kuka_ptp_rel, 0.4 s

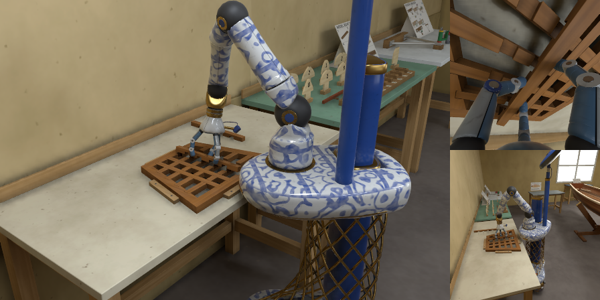R joints 27 31 -33 130 53 38 -146, 294 -249 49, 17 15 -97, 72 66 23, 68, tips 0 -5 143, 54 27 146, -54 27 148. Torso joints 592. Base. Camera 472 1311 791, -14 -90 -42, -99 16 -1

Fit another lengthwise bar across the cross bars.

PTP_REL {A1 -4.77, A2 -0.74, A3 -1.66, A4 1.21, A5 -2.24, A6 -3.81, A7 4.58}
GRIP(65.2)
